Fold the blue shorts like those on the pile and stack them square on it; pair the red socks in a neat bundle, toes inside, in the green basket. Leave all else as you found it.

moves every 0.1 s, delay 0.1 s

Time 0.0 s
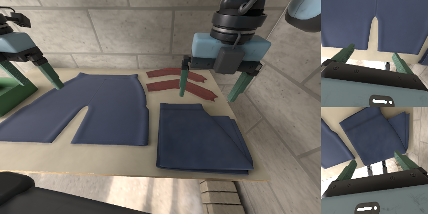C546 R528545305500600501599501483110e596503270 L411547320500600500599500483110e368499256 E510547

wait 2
R500501500 L500501500
Re501497500 Le499496500
Re501494500 Le499493500
Re501493500 Le499491500
Re501494500 Le499491501
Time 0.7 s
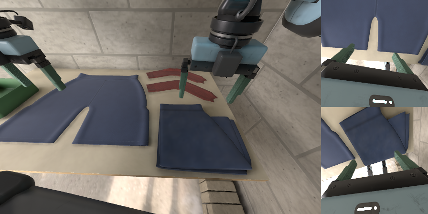C546 R528548306500600501599501483110e597504271 L411550320500600500599500483110e368500257 E510547

Re501491500 Le499489501
Re501490500 Le498488501
R500501500e501490500 L500501500e499487501
Re501490500 Le499487501
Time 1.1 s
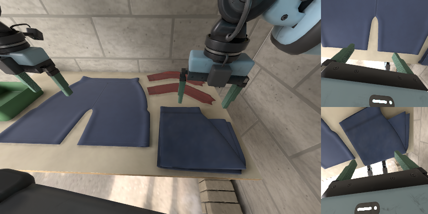C546 R529555308500600501599500483110e598508273 L411557322500600500599500483110e368502259 E510546

Re501490500 Le499486502
R500500501e501488500 Le499484502
Re500487500 Le500483502
Re500488500 Le500483502
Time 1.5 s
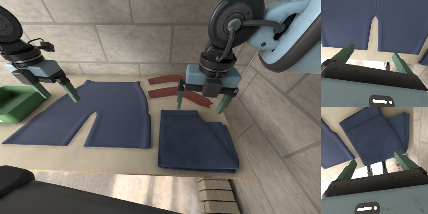C546 R529564310500600501599501483110e598511275 L412566325500600500599500483110e368504262 E510546

Re500488500 Le501483503
Re500487499 L500500501e501483503
Re499488499 Le501484503
Re499490499 L500499500e501486502
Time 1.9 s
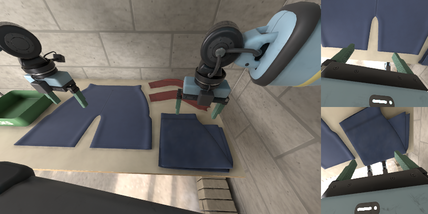C546 R530574313500600501599500484110e599516278 L412576328500600500599500483110e369506266 E510546

R500499500e499492499 Le501488502
Re499493499 Le501490502
hold
Re499496499 L500499500e501495500
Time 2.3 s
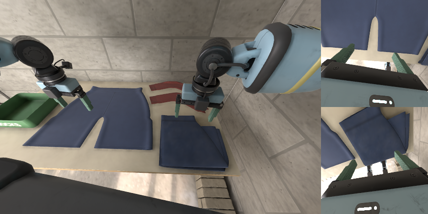C546 R530580315500600501599501484110e599519280 L413582330500600500599500483110e369509269 E510546

R500499500 Le501496500
hold
hold
hold
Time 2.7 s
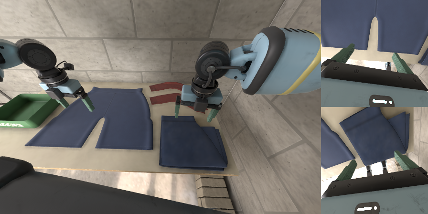C546 R530581315500600501599501484110e599519280 L413583330500600500599500483110e370508269 E510546

hold
B501501501
B505504507
B511510519
B519518531
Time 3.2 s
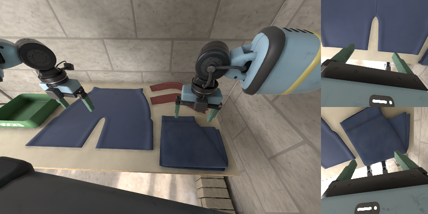C546 R530581316499600501599501484110e597519283 L413583330499600500599501483110e368508269 E509546

B526525542
B531530550
B534533556
B536535560
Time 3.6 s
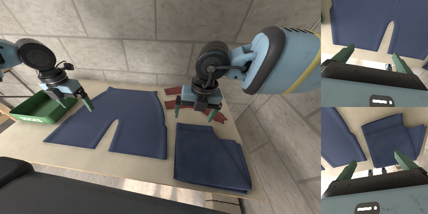C546 R530581315499600501599501484110e595519285 L413583330500600500599500483110e367508269 E510547

B535535560
B534534557
B531531552
B526526544
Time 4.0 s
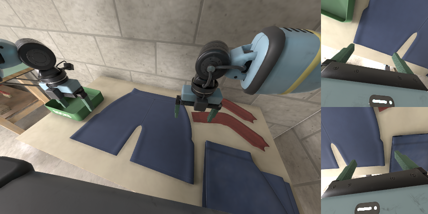C546 R530581315500600501599500484110e596519283 L413583330500600500599500483110e367508268 E510547

B521520535
B514513523
B506506511
hold
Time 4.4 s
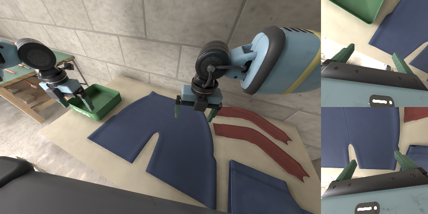C546 R530581315500600501599500484110e599519279 L413583330500600500599500483110e370508269 E510547

hold
hold
hold
hold
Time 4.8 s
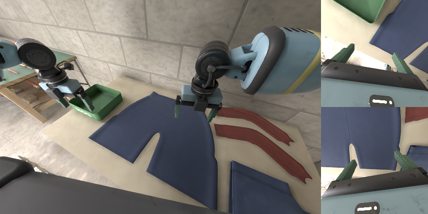C546 R530581315500600501599501484110e598519280 L413583330500600500599500483110e370508269 E510546

hold
hold
L500500500
hold
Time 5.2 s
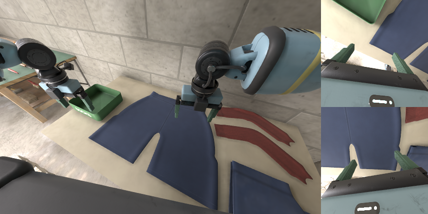C546 R530581315500600501599501484110e599519280 L413583330500600500599500483110e370508269 E510547

hold
B501501501
B502502504
B504503507
B505505509
B506506510
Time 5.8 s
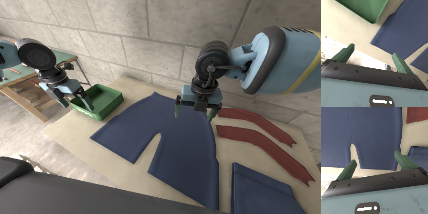C546 R530581315500600501599501484110e598519281 L413583330500600500599500483110e369508269 E510546

B507506511
B507506511
B506506510
B505505508
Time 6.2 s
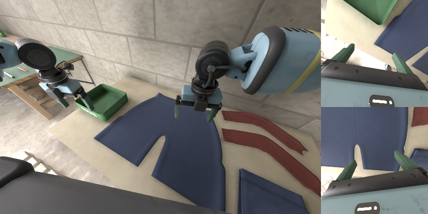C546 R530581315500600501599501484110e598519280 L413583330500600500599500483110e369508269 E510547

B503503505
hold
hold
hold
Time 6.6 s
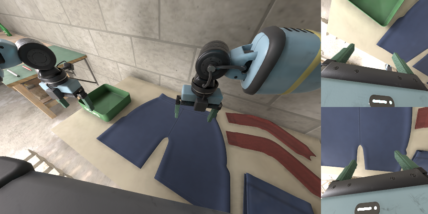C546 R530581315500600501599500484110e599519280 L413583330500600500599500483110e370508269 E510547

hold
hold
hold
hold
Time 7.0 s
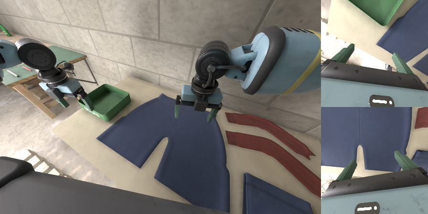C546 R530581315500600501599501484110e599519280 L413583330500600500599500483110e370508269 E510547

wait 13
E499500
E483500
E455499
E425498
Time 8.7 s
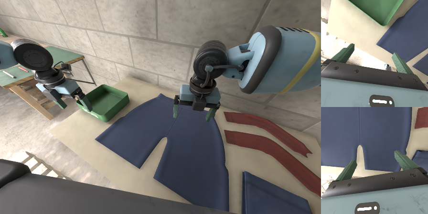C546 R525581317500600501599501490110e595519286 L407583324500600500599500489110e368508261 E506546

E409497
E414498
E439498
hold
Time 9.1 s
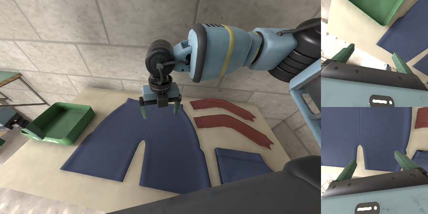C545 R493581320499600501597501525110e570519316 L380583286500600500597500525110e366509213 E485546

hold
hold
hold
hold
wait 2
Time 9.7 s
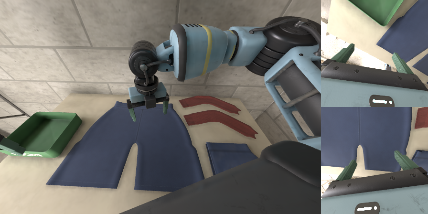C545 R489581320499600501595501530110e566519319 L378583280500600500596500529110e367509207 E483546

B500500505
B500500517
B499500531
B498500544
B498500555
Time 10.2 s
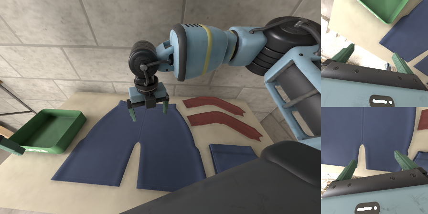C545 R489581320499600501595501530110e564519320 L378583280500600500596500529110e367509203 E483546

B498500564
B498499570
B498499573
B498500573
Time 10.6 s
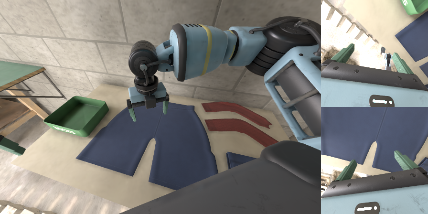C545 R489581320499600501595500530110e566519319 L378583280500600500596500529110e367509206 E483546

B499500571
B499500566
B498500558
B498500549
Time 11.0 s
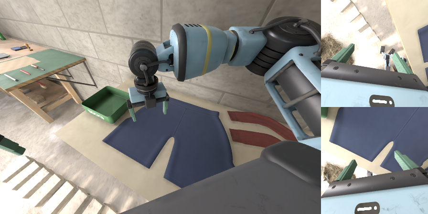C545 R489581320499600501595500530110e564519320 L378583280500600500596500529110e367509203 E483546

B499500536
B500500522
B500500509
hold
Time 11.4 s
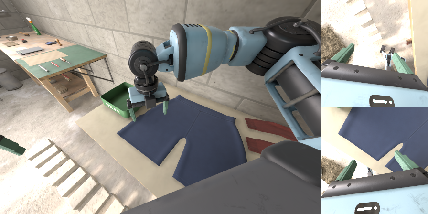C545 R489581320499600501595500530110e566519319 L378583280500600500596500529110e367509207 E483546

hold
hold
hold
hold
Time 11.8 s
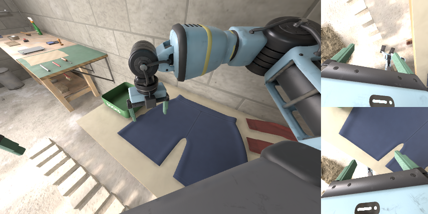C545 R489581320499600501595501530110e566519319 L378583280500600500596500529110e367509207 E483546

R506501510501504500495
R512502521502507500489
R516504529503509501500
R518506533504511501492
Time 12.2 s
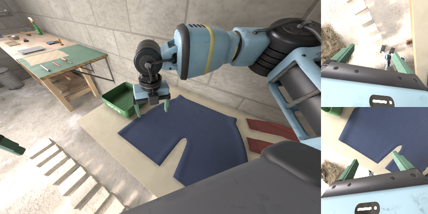C545 R494582328499600503598500521099e571520319 L378583280500600500596500529110e367509207 E483546

R520507537505512500500
R521508539505513500492
R523510542505514500500
R525513544505514500493e512505499
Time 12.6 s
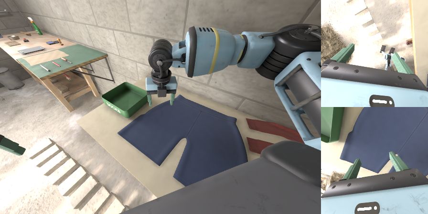C545 R503586345500599511600500502083e577523319 L378583280500600500596500529110e367509207 E483546

R525514545506514500500
R526515546506514500494
R526516546506514499500
R525518545506513499494
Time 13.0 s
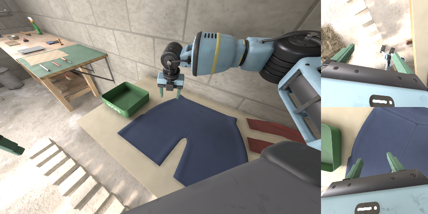C545 R515592365504598518598500481070e580526319 L378583280500600500596500529110e367508206 E483546

R524519544506513499500
R524521541505512498496
R522522538505511498500
R520523536505510498497
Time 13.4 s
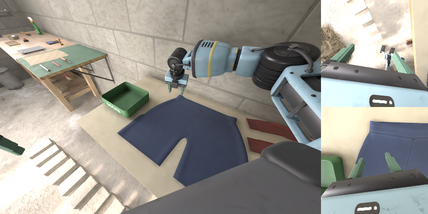C545 R525601383510596524593500463060e577533321 L378583280500600500596500529110e367508206 E483546

R517522532504509498500
R515521528504508498500
R513519524504506499500
R511516520503505499500
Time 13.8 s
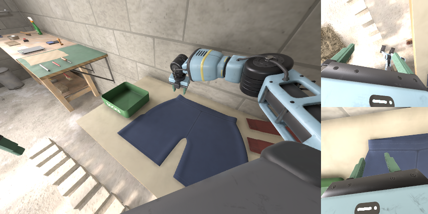C545 R533610396516595528588500452057e571540322 L378583280500600500596500529110e367508206 E483546

R507509512502503499500
R501503504501501500497
R500500500500500500497
R500499499500500500500
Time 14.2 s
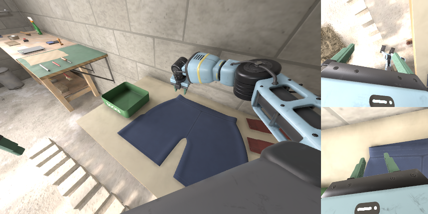C545 R535612399517594529586500450054e569542322 L378583280500600500596500529110e367508206 E483546

hold
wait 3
L499500499
L496500498501498499500
L494501497502497499500e498502493
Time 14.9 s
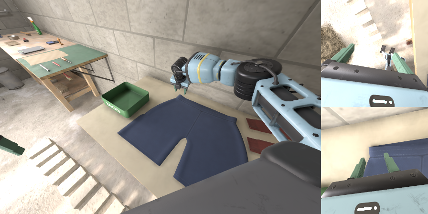C545 R535612398517594529586500450054e569542322 L378583280500600500596500529110e367509205 E483546

L492502495502496499500e498502491
L490503494502496498500e497506488
L488505493502495497500e496510485
L487505492503494497500e496511483
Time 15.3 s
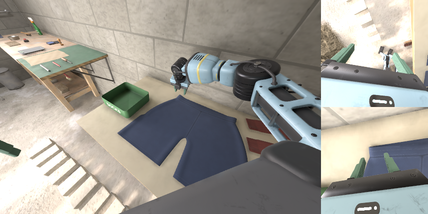C545 R534613399517594529586500450054e569542322 L374585278503600503594497535110e365512200 E483546

L488506491504493496500e496514481
L489509491504493495500e496516480
L490512491504492495500e495522480
L491514493505492494500e496523480
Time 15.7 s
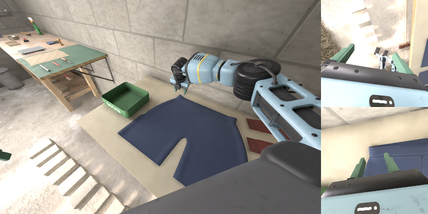C545 R535613399517594529586500450054e569542322 L368588274508599509589488544110e363520192 E483546

L494518494505493493500e496527483
L499520497505494492500e496532486
L503521500506494491500e497534488
L508524504506495490500e499537491
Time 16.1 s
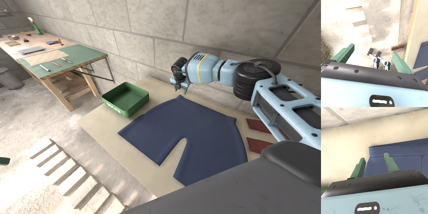C545 R534613399517594529586500450054e569542322 L367596272518597518582475552110e362533185 E483546

L514524509506497490500e499536497
Re501501500 L521527513505499489500e499540502
L525524518506500490500e500539508
R500501500 L531524523506502490500e502542512
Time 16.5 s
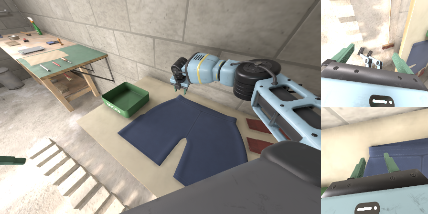C545 R534612399517594529586500450054e569542322 L374606276532591527574458552110e361550185 E483546

L536522525505504490500e503540519
L540519529504507491500e504536526
L543518530504509493500e505533532
L545514531504511495500e507530537
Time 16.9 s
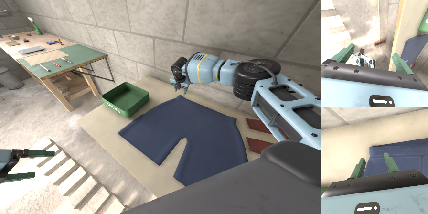C545 R534613399517594529586500450054e569542322 L390616288547583530571444543110e363567196 E483546

L546513530503514497500e509526541
L547510530502516499500e511521546
L545508529502517502500e512514548
L545506527502519504500e514509550
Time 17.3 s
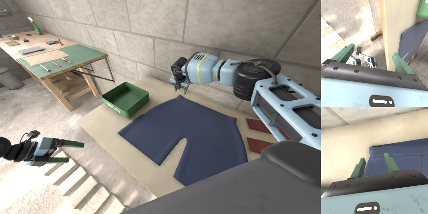C545 R534613399517594529586500450054e569542322 L411621301556580522576440525110e368576216 E483546

L544503526502520505500e516503551
L541501523502519507500e517497550
L538499521502519509500e518493548
L534498520503519511500e519489546
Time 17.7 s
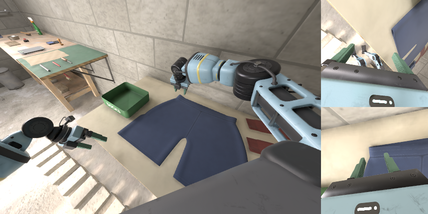C545 R534613399517594529586500450054e569542322 L429623312553584508585447499110e375575238 E483546

L531495520503519511500e521485544
L539490527507520509500e524484544
L538491527507521509500e525483540
L521495516504517511500e520482530
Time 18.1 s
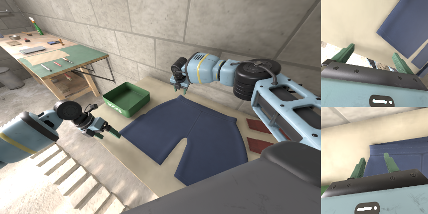C545 R534613399517594529586500450054e569542322 L442621320536593498590465475110e385568256 E483546

L512490512504515511500e518479526
L509491511504513511500e517479522
L508491512503511512500e516480518
L506491511503509511500e515482516
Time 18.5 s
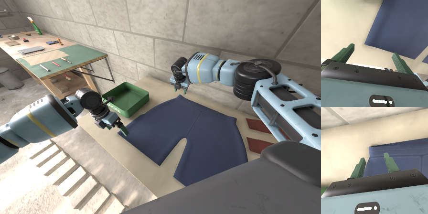C545 R534612399517594529586500450054e569542322 L447617326519598497587482454110e393559266 E483546

L504492509502507510500e513484513
L502493507502506508500e512486511
L502494506502505507500e510487509
L501495505501503505500
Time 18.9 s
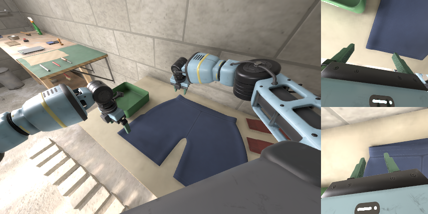C545 R534613399517594529586500450054e569542322 L449614329506600499584494445110e397554270 E483546

L501497503501502503500
L500498502501501502500
hold
hold
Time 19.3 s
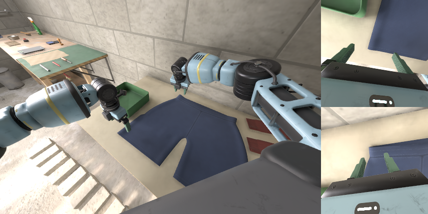C545 R534612399517594529586500450054e569542322 L449612331500600500582500442110e399551272 E483546

R500506501 L500505500500500500488
R501512501500501500500 L500512499500500500469
R501517501 L500518499
R501519502500501500500 L500519500500500500471
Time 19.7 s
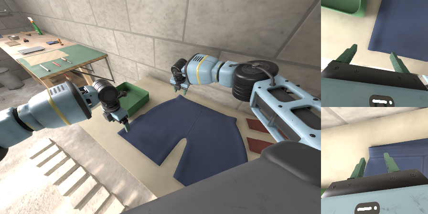C545 R535615399517594529586500449054e568544322 L449615330500600500582500442088e399552272 E483546

R501520502500502500500 L501520500
R502519502 L501520500500500500482
R502516501500501500500 L500518500
R501513501 L500514500
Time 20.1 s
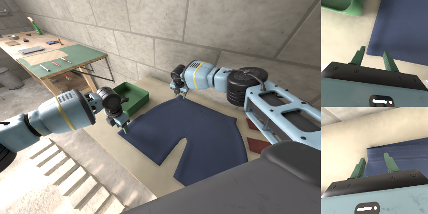C545 R536624400518594529585500447054e565550322 L449625330500600500582500442047e401558272 E483546

R500507501 L500507500
L500503500
hold
L500500500
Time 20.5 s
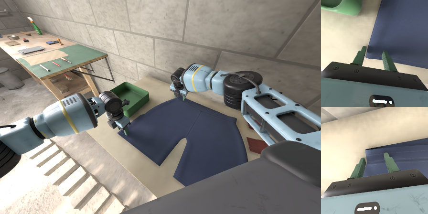C545 R536627400518594529585500447054e564551322 L449628330500600500582500442047e401559272 E483546

R500501500
R500502500 L500501500
R500504500 L500503500
L500503500
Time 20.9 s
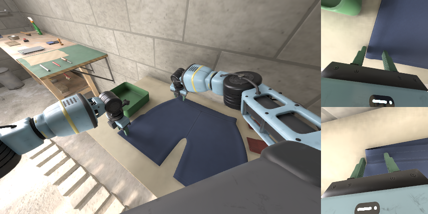C545 R536627400518594529585500447054e564551322 L449628330500600500582500442047e401559272 E483546

hold
hold
R500503500 L500502500
R500504500 L500503500
hold
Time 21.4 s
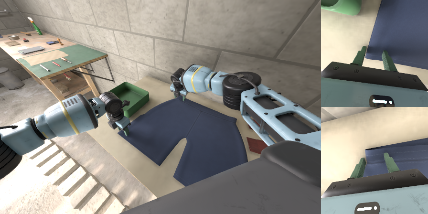C545 R536628400518594529585500447054e564552322 L449629330500600500582500442047e401560272 E483546

hold
R501503499500501500492 L501502500500500500493
R502503499500501500490 L501502499500500500490
R502503499500500501500 L501501499
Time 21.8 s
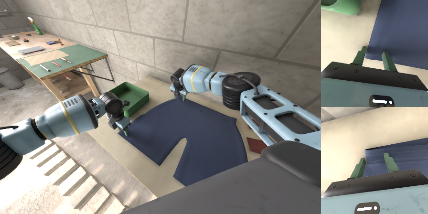C545 R536628400519594529584499446045e564552322 L450629330500600500582500442037e401560272 E483546

R501503499500500501490 L501502499500500500492
R502503499500500500490 L502502499
R502503499500500500494 L501502499500500500496
R502503499 L501502499e501497501
